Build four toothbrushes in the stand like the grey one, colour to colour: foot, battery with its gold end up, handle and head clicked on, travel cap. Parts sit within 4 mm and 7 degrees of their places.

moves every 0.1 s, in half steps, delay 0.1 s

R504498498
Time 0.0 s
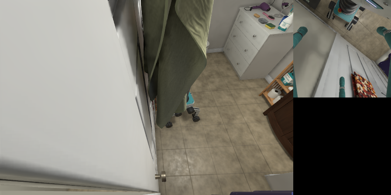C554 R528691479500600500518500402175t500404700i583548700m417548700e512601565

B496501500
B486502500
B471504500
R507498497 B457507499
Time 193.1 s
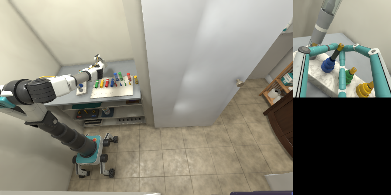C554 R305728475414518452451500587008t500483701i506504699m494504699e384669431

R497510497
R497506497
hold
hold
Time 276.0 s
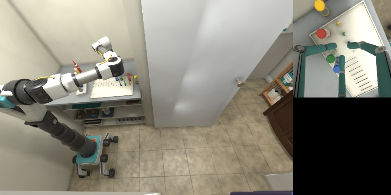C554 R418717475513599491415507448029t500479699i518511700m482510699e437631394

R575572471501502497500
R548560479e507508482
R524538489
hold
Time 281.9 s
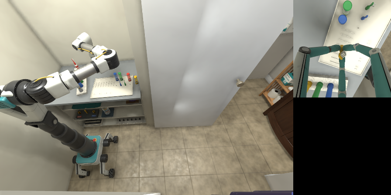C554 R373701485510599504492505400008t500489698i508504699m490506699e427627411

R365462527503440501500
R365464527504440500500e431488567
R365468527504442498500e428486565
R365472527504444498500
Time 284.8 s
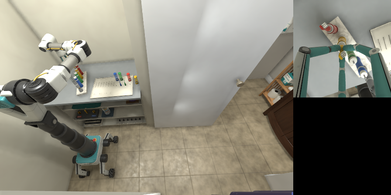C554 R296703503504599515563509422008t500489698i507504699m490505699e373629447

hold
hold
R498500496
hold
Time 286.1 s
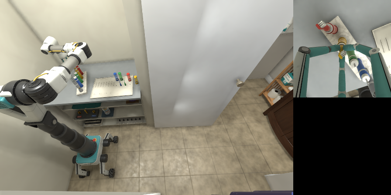C554 R296707503504599516563510423008t500488698i508504699m491505698e373632446

R499518498
R499506498
R497494499
R497484499
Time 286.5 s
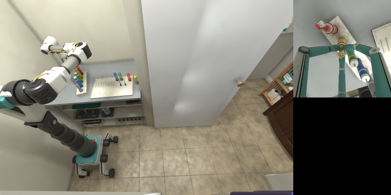C554 R296707503504599515562510423008t500488698i508503699m491505698e373632446

R497484497
hold
hold
hold
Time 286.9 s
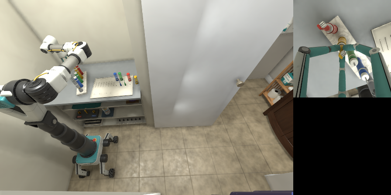C554 R296706503504599515563509423008t500488698i508503699m491506698e373631446

hold
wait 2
R499504498
R497512499
hold
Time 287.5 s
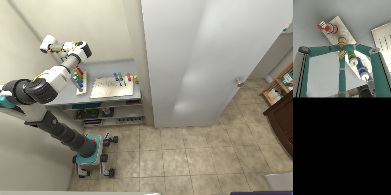C554 R296706503504599515563509423008t500488698i508503699m491506698e373631446

R497506499
hold
R498502496t500514495m520487491
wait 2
Rt500507498i489494496m510494496
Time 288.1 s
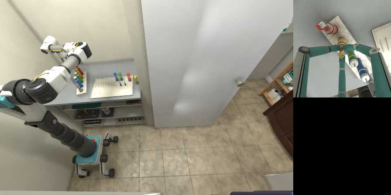C554 R296707503504599515563509423010t500487699i509504700m490506698e373631446

Rt500501500i500500501m501500500
Rt500499500i501501500m499501500
Rt500499500m499501500
Rt500498500i501501499m498501500
Rt500498500i502501500m498501500
Rt500493500i509506500m494503500
Ri507505500
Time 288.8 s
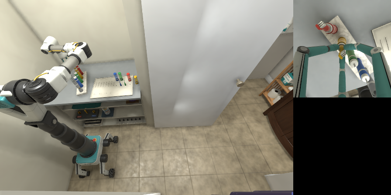C554 R296708503504599515563509423016t500484699i511505699m488508698e373632446

Rt500497501m496502501
Rt500500501m498501501
hold
hold
R497462499t500499500
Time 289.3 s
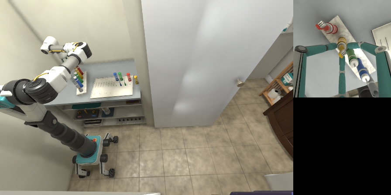C554 R296708503504599515563509423028t500480700i518510699m482510699e373632446

R499428498500502500500i500501500
R509396496500506500500
R524392489499512503500e526446495
R557400481499522503500e557450486
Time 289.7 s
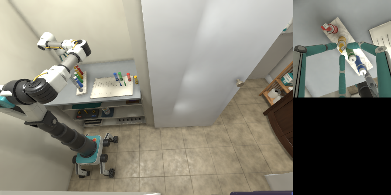C554 R297694503504599515560510421029t500479700i518511699m482510699e374625446

R591418473498532505500
R619446467496542506500
R635468464497548508500
R639492463497554508500
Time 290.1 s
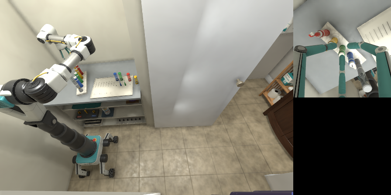C554 R315684498503599513542511410029t500479700i518511699m482510699e390621441

R641506462497556508500e619508437
R640516460494560507500e613512428
R638524461494562507500e605512425
R636532462494564507500
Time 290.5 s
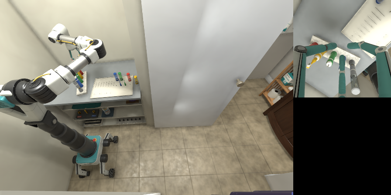C554 R338686492502599510510510401029t500479700i518511699m482510699e409622429

R634536462496564506500
R634540462496564506500
R632544463495564504500
R633548465493564505500
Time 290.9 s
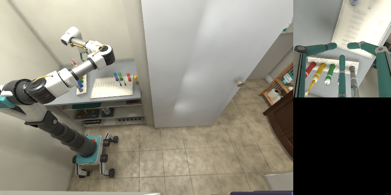C554 R358692487501600508478508403029t500479700i518511699m482510699e421625419

R631552464495564504500
R631556464495562504500e557512416
R629558465495560502500e552506416
R627562466495558502500
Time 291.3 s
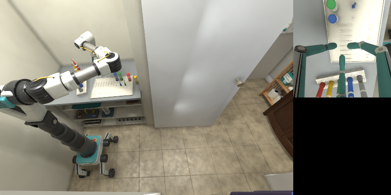C554 R383702480500600504441503419029t500479700i518511699m482510699e434628401

R625564467496554502500
R623570466496550502500
R619574467496544502500
R613580468497534499500
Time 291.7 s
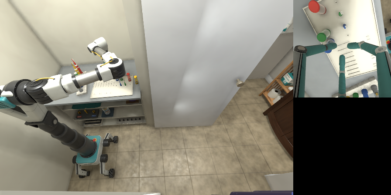C554 R404714475499600501420500440029t500479700i518511699m482510699e439630390

R603584472497524499500
R577580477
R550566484
R524542489
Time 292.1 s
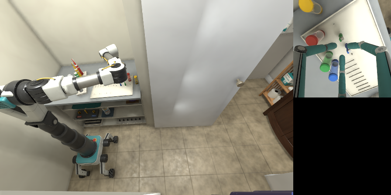C554 R418727471499600499414499449029t500479700i518511699m482510699e441633385

hold
R501504497502500499500
hold
hold
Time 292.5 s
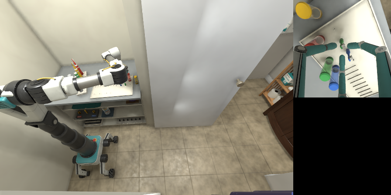C554 R420730471500600500414500449029t500479700i518511699m482510699e441633384

hold
R496518500
R496542500
R496564500
R497570499e491516519
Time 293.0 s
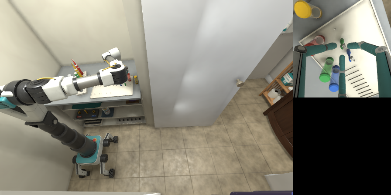C554 R419734471499600500414500449029t500479700i518511699m482510699e441635385

R499564498502502499500
R497550497
R497530497
hold
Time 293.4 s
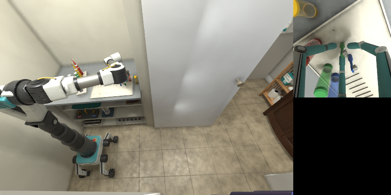C554 R419744471500600500414500450029t500479700i518511699m482510699e440637387

hold
hold
hold
Rt500506500i496498500m504497500
hold
